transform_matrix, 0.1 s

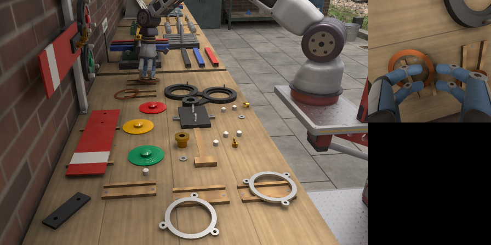R 873 -354 31, 9 14 -99, 17 97 15, 24, tips 18 -20 131, 18 20 131, -18 20 131, -18 -20 131. Base. Camera 833 1012 522, -8 -88 -47, -100 9 -1
matrix: -0.982 0.167 0.087 0.873 0.178 0.974 0.137 -0.354 -0.062 0.150 -0.987 0.031; gripper: 0.024; thumb: 0.018 -0.020 0.131; index: 0.018 0.020 0.131; middle: -0.018 0.020 0.131; ring: -0.018 -0.020 0.131
base: 0.000 0.000 0.000

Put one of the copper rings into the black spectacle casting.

matrix: -0.982 0.166 0.090 0.876 0.177 0.976 0.127 -0.351 -0.067 0.140 -0.988 0.016; gripper: 0.023; thumb: 0.018 -0.019 0.131; index: 0.018 0.019 0.131; middle: -0.018 0.019 0.131; ring: -0.018 -0.019 0.131
